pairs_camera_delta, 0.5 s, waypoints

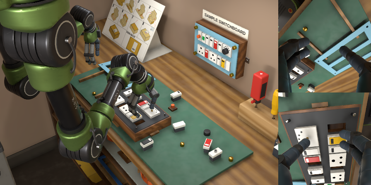R 18 64 1451, 3 82 57, -83 34 -44, 55, tips 0 -37 145, 12 35 146, -12 36 147. L -196 -156 1661, 6 81 59, 23 -58 78, 56, tips 0 37 146, 12 -36 146, -12 -36 147. Base. Camera 1006, -6 -81 -59

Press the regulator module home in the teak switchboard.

R: position x=+2 y=+17 z=+12 rotation rx=+0.0 ry=-0.1 rz=+0.1 grip=+1 thumb thumb_x=+0 thumb_y=-1 thumb_z=+1 index index_x=+0 index_y=+0 index_z=+0 middle middle_x=+0 middle_y=+0 middle_z=+0 | L: position x=+0 y=+0 z=+1 grip=+1 thumb thumb_x=+0 thumb_y=+0 thumb_z=+0 index index_x=+0 index_y=+0 index_z=+0 middle middle_x=+0 middle_y=+0 middle_z=+0 | base forward=+0 left=+0 turn_left=+0.0
